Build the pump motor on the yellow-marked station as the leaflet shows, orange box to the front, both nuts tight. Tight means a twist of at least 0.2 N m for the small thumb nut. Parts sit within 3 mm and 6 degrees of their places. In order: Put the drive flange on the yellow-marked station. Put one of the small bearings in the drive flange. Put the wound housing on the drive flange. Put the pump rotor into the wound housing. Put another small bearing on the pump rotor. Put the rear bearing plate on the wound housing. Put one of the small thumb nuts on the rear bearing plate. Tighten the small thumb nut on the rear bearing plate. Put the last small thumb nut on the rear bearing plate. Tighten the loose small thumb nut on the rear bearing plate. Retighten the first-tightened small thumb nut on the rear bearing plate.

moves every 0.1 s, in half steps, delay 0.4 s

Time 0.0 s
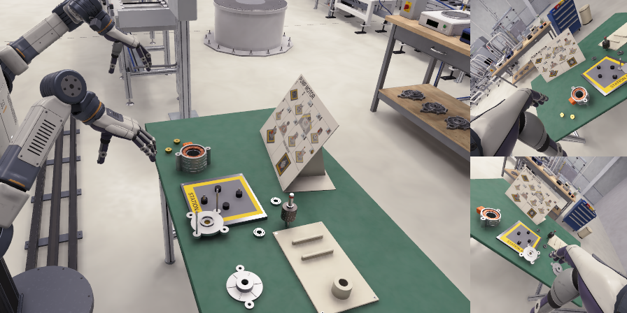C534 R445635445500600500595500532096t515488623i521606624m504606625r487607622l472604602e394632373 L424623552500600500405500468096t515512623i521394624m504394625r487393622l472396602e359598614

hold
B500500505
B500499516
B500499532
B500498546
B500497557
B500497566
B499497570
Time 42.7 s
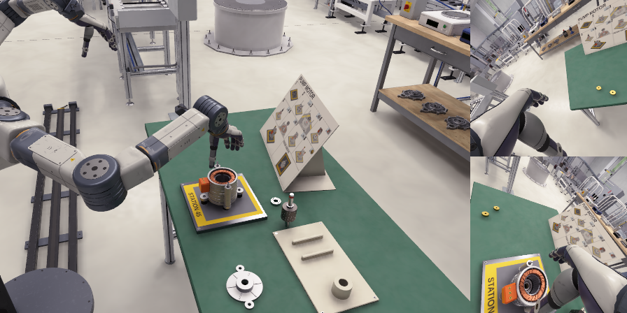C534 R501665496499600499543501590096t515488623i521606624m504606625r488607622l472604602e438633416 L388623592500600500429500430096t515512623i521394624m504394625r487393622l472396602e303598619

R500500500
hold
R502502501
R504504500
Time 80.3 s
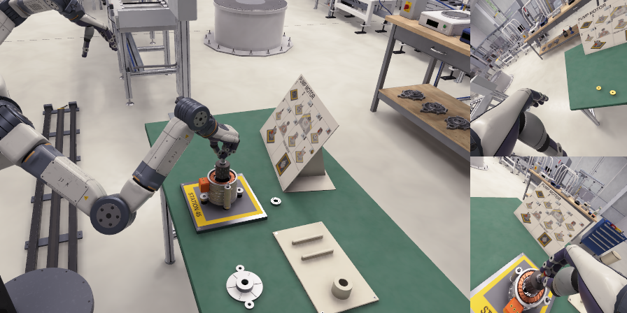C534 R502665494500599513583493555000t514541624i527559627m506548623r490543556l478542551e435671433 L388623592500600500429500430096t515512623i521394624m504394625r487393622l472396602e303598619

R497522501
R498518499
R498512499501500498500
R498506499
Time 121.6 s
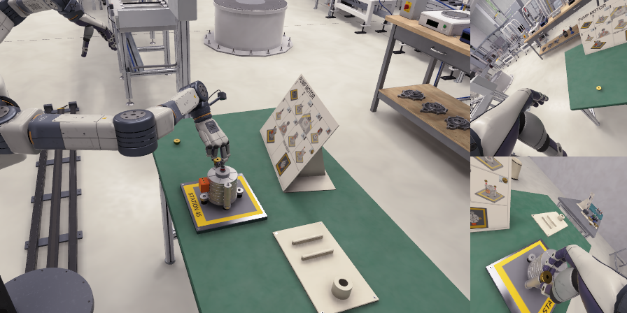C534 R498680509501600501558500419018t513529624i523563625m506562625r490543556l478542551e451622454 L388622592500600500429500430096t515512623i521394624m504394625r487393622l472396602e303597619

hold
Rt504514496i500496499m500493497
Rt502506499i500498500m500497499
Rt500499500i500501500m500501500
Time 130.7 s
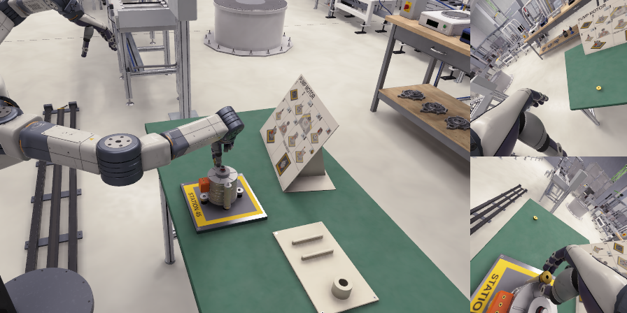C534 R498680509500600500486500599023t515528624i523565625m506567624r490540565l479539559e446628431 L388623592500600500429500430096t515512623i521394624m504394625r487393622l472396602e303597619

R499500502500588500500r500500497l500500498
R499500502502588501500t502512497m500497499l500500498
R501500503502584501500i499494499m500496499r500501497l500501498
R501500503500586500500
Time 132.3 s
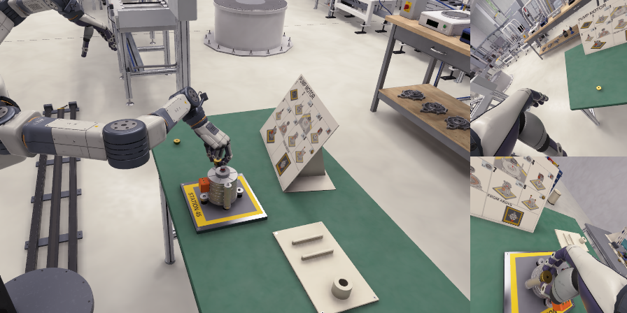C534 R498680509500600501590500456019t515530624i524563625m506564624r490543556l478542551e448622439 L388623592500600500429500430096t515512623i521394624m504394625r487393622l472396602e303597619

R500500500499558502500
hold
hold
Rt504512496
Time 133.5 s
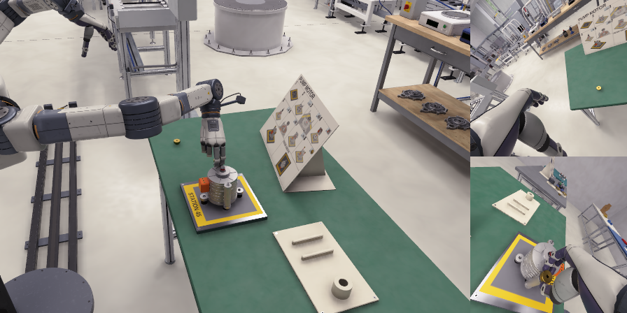C534 R498680509501600500520500402021t515529624i524565625m506565624r490543556l478542551e451619465 L388623592500600500429500430096t515512623i521394624m504394625r487393622l472396602e303597619

R500500500502384501500t500499500i500501500m500500501r500499502l500499501
R500500500502384501500t500499500i500502500m500500501r500498504l500499503e471516392
R500498500503384499500m500500501r500497505l501498506
R500498500501388498500t500499500m500501500r500499506l500499504
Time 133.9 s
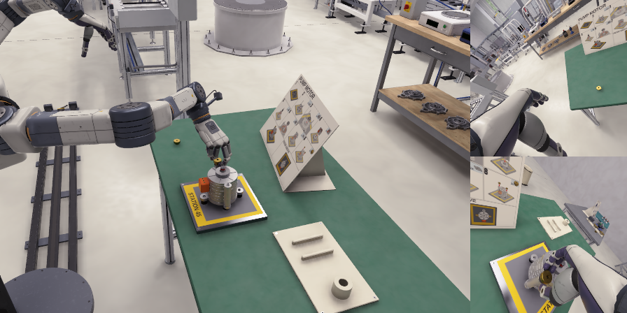C534 R498680509500600500580500440029t515525624i524568625m506569624r490543556l478542551e449616450 L388623592500600500429500430096t515512623i521394624m504394625r487393622l472396602e303597619

R501498498503396499500m500501500l500500502
R503500499503404499500r500501503l500500502
R503500499503412499500t500499501r500500502
R503498499502418501500r500500502
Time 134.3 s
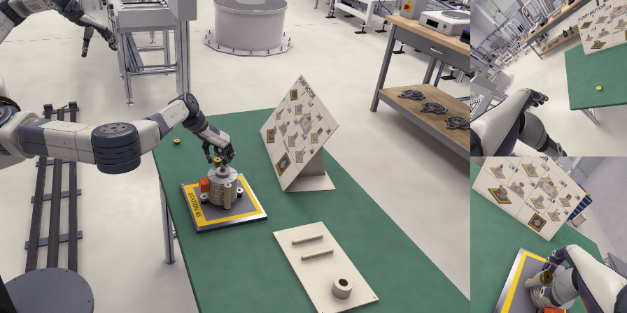C534 R498680509499600499599501517030t515525624i524570625m506569625r490540560l478540555e444620430 L388623592500600500429500430096t515512623i521394624m504394625r487393622l472396602e303597619

R503500499502420501500l501500502e501500503
R503500499502418501500r500499501
R503498499501416498500e515512527
R502498501500408500500l500499501e525528546
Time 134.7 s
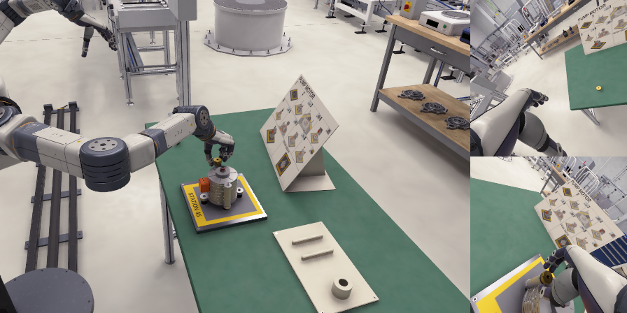C534 R498680509500600499568500573032t515523624i524570625m506570625r490541565l478540557e440624420 L388623592500600500429500430096t515512623i521394624m504394625r487393622l472396602e303597619

R500502500500398500500
R499502502502418501500
R499500502502456501500
R500500500500486500500
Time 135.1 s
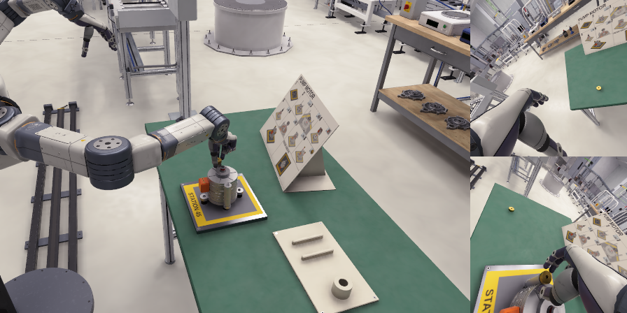C534 R498680509500600499518501598032t515523625i524570625m506570625r490540566l479540559e442625423 L388623592500600500429500430096t515512623i521394624m504394625r487393622l472396602e303597619

hold
hold
R500500500t500506500i500494501m500494501
Ri500490501m500490501
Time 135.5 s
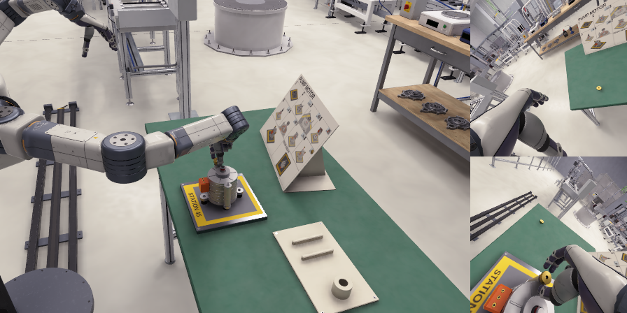C534 R498680509500600500472500596032t515523625i524570625m506570625r490540566l478539560e447629434 L388623592500600500429500430096t515512623i521394624m504394625r487393622l472396602e303597619

Rt500506500i500495500m500495500
Rt500502499i500498499
Rt501507498i499497499m500498499r500500499l501500499
R500500500500508500500t501512497i499494499m500495498r500500497l501500497
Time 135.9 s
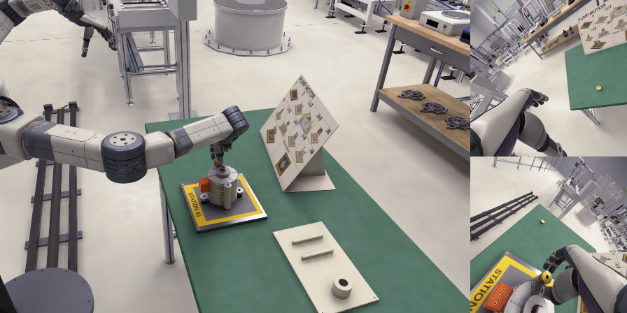C534 R498680509500600500472500596026t515526625i524567626m506567626r490540566l478539560e447629434 L388623592500600500429500430096t515512623i521394624m504394625r487393622l472396602e303597619

R500500500500542500500t502515496i499493498m500493497
R500500500500580500500r500500497l501500497
R498498499500596500500t502515496i499493498m500494498r500500497l501501497
R498498499500592500500r500500497
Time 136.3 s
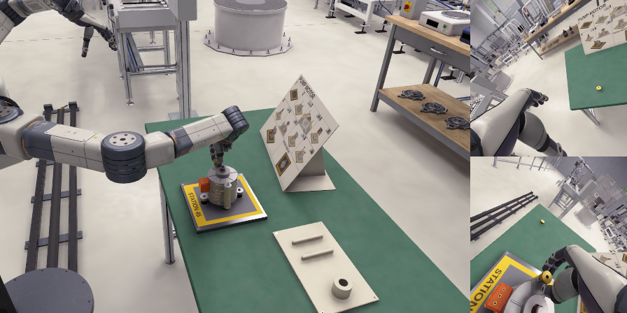C534 R498680509500600500472500596020t515529624i524563625m506563625r490540565l479539559e447629434 L388623592500600500429500430096t515512623i521394624m504394625r487393622l472396602e303597619

R499500502500588500500r500500497l500500498
R499500502501586498500i498492498m499492497r500500497l500500498e487490479
R499498502501584498500
R500500500500588500500
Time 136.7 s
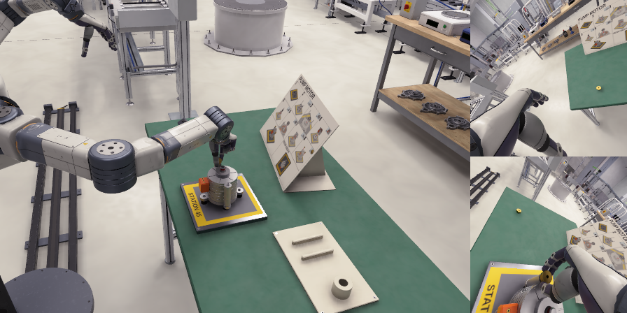C534 R498680509500600499523501597018t514530624i524563625m506563625r490540561l479539555e443628425 L388623592500600500429500430096t515512623i521394624m504394625r487393622l472396602e303597619

R500500500500592500500m500493497r500501499l500501499
R500500500500598500500
R500500500500606500500e527482558
R500500500497610501500r499501499l500501499
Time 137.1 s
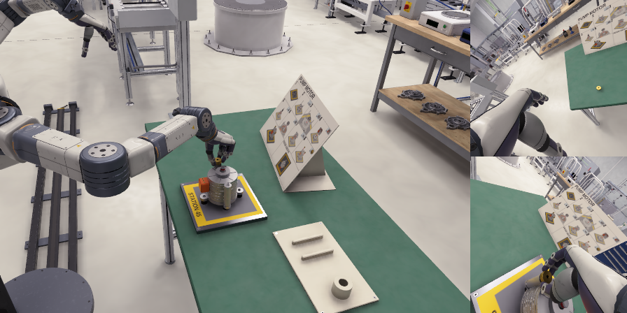C534 R498680509500600500573500568018t514530624i524562626m506563625r491540558l479540553e440627420 L388623592500600500429500430096t515512623i521394624m504394625r487393622l472396602e303597619

R500500500497610501500
R500500500497608501500
R500500500497610501500r500502499e525486603
R500500500496610503500
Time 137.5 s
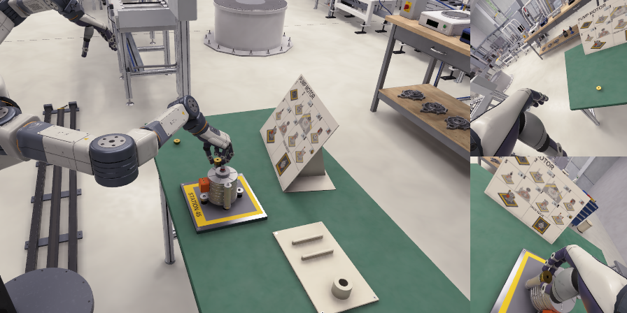C534 R498680509500600501600500507018t514530624i524562626m506563625r491540557l479541552e444625426 L388623592500600500429500430096t515512623i521394624m504394625r487393622l472396602e303597619

R500498500496612503500
R497500501498610503500e508496598
R497502501498610503500e499476598
R497498501499584502500e496470578
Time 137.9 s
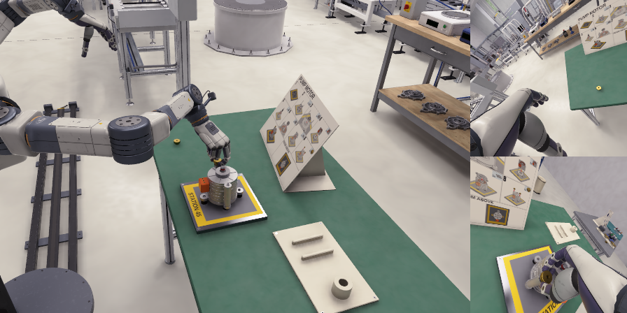C534 R498680509501600501578500437018t514530624i524562626m506563625r490542556l478541551e449623444 L388623592500600500429500430096t515512623i521394624m504394625r487393622l472396602e303597619

R499498502497544501500
hold
hold
hold
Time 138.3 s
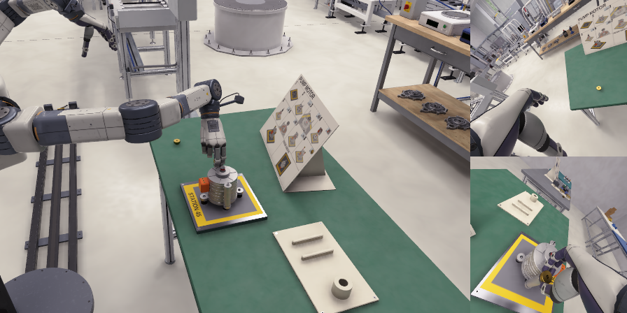C534 R498680509500600500515500401018t514530624i524562626m506562625r490543556l478541551e451621463 L388622592500600500429500430096t515512623i521394624m504394625r487393622l472396602e303597619

hold
hold
R497498501
hold
hold
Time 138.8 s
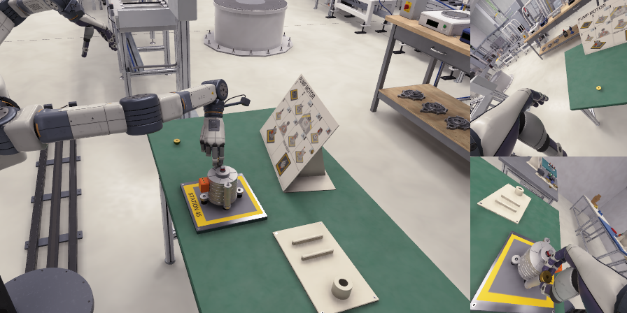C534 R498680509500600499504499400018t514530624i524562626m506563625r490543556l478541551e450619469 L388623592500600500429500430096t515512623i521394624m504394625r487393622l472396602e303597619

R497498501t502510497i499494498m500496499
R497498501501492498500t500503500i500498500m500499500
R497498501501454498500t500499500i500501500m500501500
R498498499500412500500t499496500i500503500m500503500e498480433
R498498499500388500500t499494499i499506499m500505499
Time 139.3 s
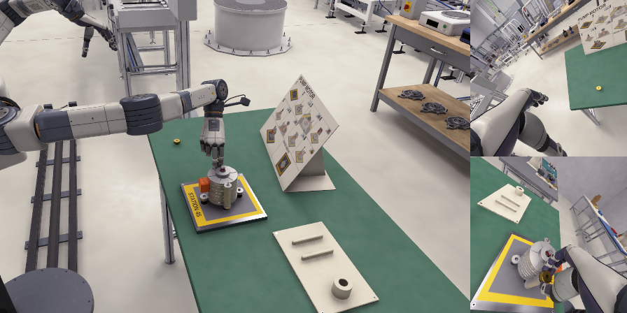C534 R498680509500600499505499400018t515530624i524562626m506562625r490543556l478541551e450619469 L388623592500600500429500430096t515512623i521394624m504394625r487393622l472396602e303597619

R500498500500384500500t500494500i499507499m500507500r500498503l501498503
R500500500500384500500t500497500i500505499m500505500r500498507l500498505e485496396
R500502500500384500500i500501500m500502500r500500505
R500500500502382501500r500500503
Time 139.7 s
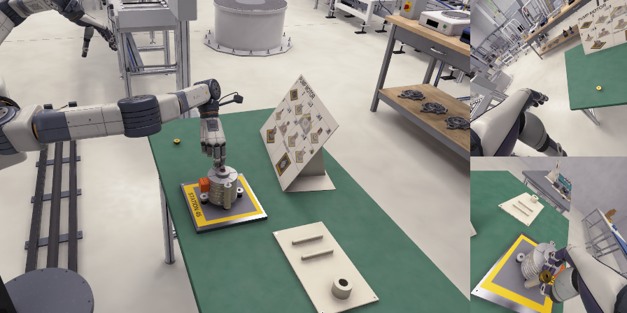C534 R498680509500600500534500406022t515528625i524566626m506565625r490543556l478541551e450617462 L388623592500600500429500430096t515512623i521394624m504394625r487393622l472396602e303597619

R501500498502380501500r500500502l501500502e468522393
R502500497503386499500
R501500498503394499500r500500502l500500502
R501500498503404499500r500500502l500500502
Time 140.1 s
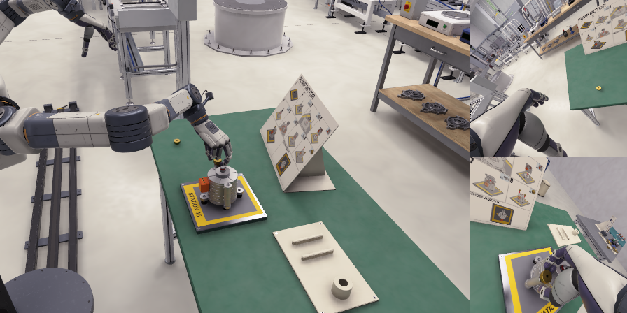C534 R498680510500600499591500459034t515523624i524572625m506571625r490541562l478539556e448616442 L388623592500600500429500430096t515512623i521394624m504394625r487393622l472396602e303597619

R503498499503412499500
R503500499502416501500r500499501
R503500499500418500500r500499501
R504500497500418500500
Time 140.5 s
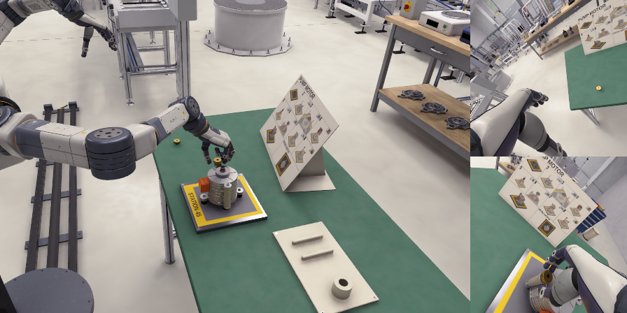C534 R497680509500600499593501537033t515523624i524571625m506571625r490541564l479539558e442621424 L388623592500600500429500430096t515512623i521394624m504394625r487393622l472396602e303597619

R503500499502418501500
R502500501502410501500e523522540
R502500501500402500500
R500502500502422501500
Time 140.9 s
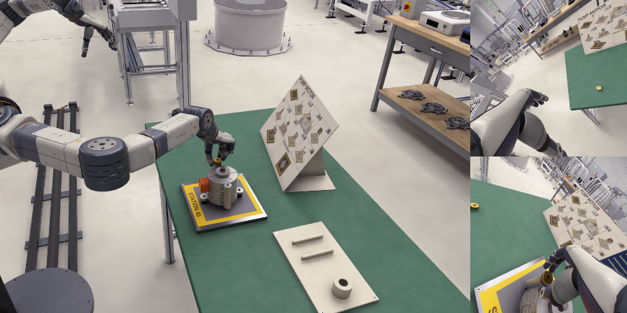C534 R497680509500600499556501583033t515523624i524571625m506571625r490540566l479539559e440624420 L388623592500600500429500430096t515512623i521394624m504394625r487393622l472396602e303597619

R501500503503458499500
hold
R498498499
hold
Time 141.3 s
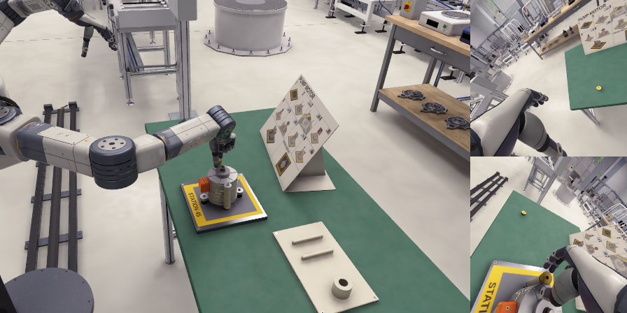C534 R498680509500600499499501600033t515523624i524571625m506571625r490540566l479539559e444627428 L388622592500600500429500430096t515512623i521394624m504394625r487393622l472396602e303597619

hold
hold
R501502498
R501502498
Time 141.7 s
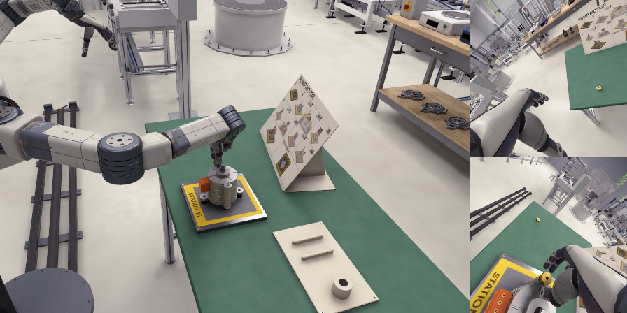C534 R498680509500600500480500598033t515523624i524571625m506571625r490540566l479539559e446628432 L388623592500600500429500430096t515512623i521394624m504394625r487393622l472396602e303597619

hold
hold
Rt500501500i500499500
R502502501t500511500i500490500m500490500
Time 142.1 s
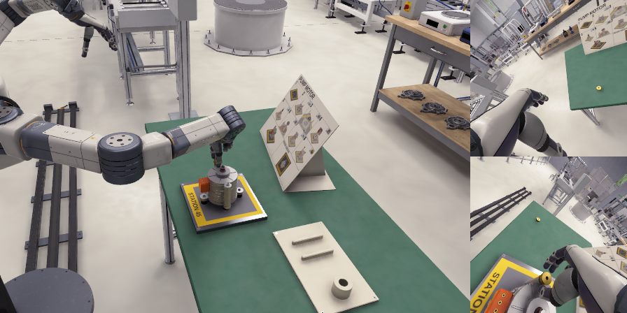C534 R498680509500600500481500598033t515523624i524571625m506571625r490540566l479539559e446628432 L388623592500600500429500430096t515512623i521394624m504394625r487393622l472396602e303597619

Rt501504500i500498500m500498500
Rt500503500i500496500m500497500
Rt500502500i500498500m500499500
Rt500508498i500495499m500496499r500500499l500500499
R499500502500506500500t501513496i499494498m500494498r500500497l500500497
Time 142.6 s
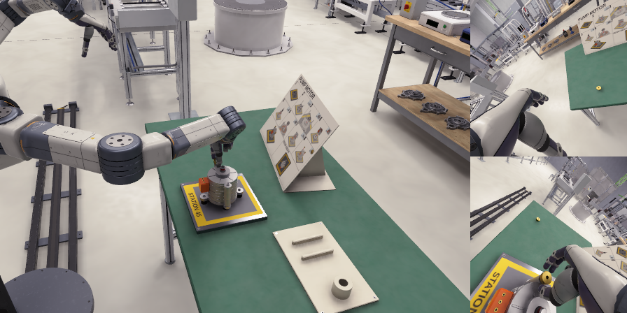C534 R498680509500600500481500598028t515526624i524568626m506568625r490540566l479539559e446628432 L388623592500600500429500430096t515512623i521394624m504394625r487393622l472396602e303597619

R500500500499540502500t501515496i499493498m500494498l501500497
R500500500499576502500r500500497
R500500500500592500500t502514496r500500497l501501498
R499500502501590498500t502512497l501501498
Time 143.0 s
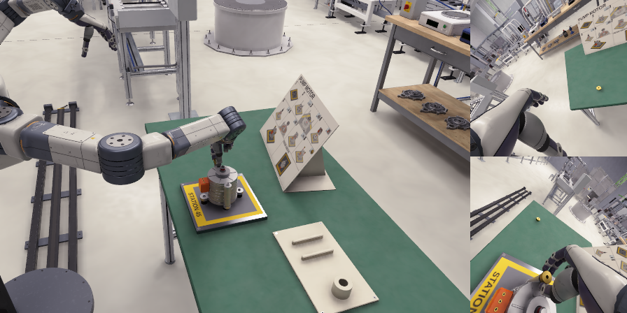C534 R498680509500600500481500598021t515528625i524563625m506564625r490540566l479539559e446628432 L388623592500600500429500430096t515512623i521394624m504394625r487393622l472396602e303597619

R499500502501584498500t503513496r500500497l500500498
R501500503500584500500l500500498
R502500501500584500500r500501497l500500498
R500500500500586500500l500501498
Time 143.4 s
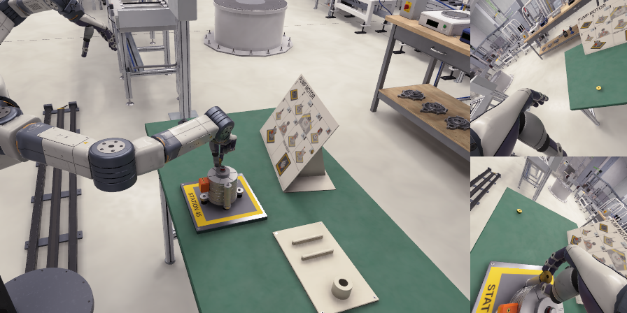C534 R498680509500600499522501598018t514530624i524563625m506563625r490540562l479540556e442627424 L388623592500600500429500430096t515512623i521394624m504394625r487393622l472396602e303597619

R500500500500594500500
R501500503500604500500m500494498r499501499l500501499
R501500503500612500500
R502500501497616501500
